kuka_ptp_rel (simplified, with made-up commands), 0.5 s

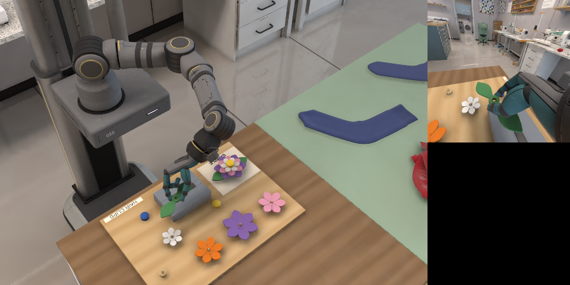R joints -61 90 -90 85 -138 -75 -52, 533 -45 103, 45 -40 -80, -68 -74 -1, 8, tips 13 24 105, 13 54 106, 5 37 57. Torso joints 540. Base. Camera 1142 -400 1083, -53 42 -74, 63 78 -1

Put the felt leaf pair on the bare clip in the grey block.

PTP_REL {A1 -1.77, A2 0.83, A3 1.15, A4 -3.48, A5 0.06, A6 -11.37, A7 10.97}
GRIP(0.0)
